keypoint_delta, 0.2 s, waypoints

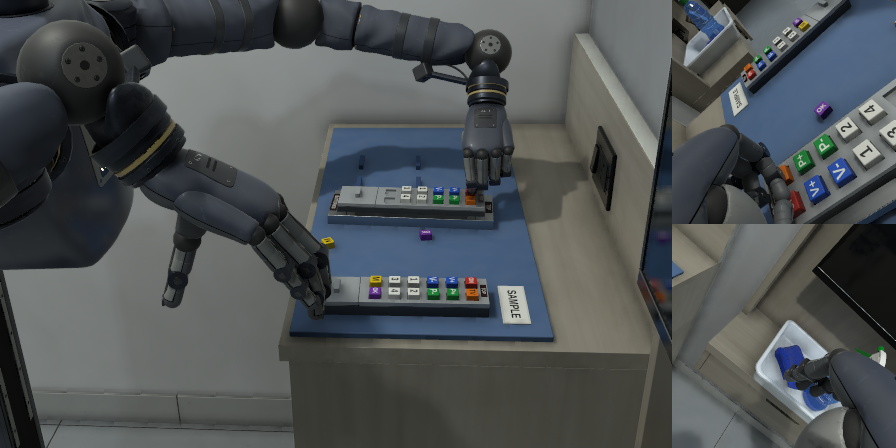R -87 382 611, 0 100 0, 100 0 0, 96, tips 15 -12 123, 21 106 124, 4 106 125, -13 107 122, -28 104 102. L 198 600 1233, 0 100 -4, 14 4 99, 0, tips 17 -39 106, 20 -51 107, 6 -43 75, -10 -40 66, -21 -39 60. Base. Camera 643, -1 47 89, 100 3 0

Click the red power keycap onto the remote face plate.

R501501501501499500501500500 L501528503497500500498500500t500497501i500499501m500500500r500500500l501500500 B500500500
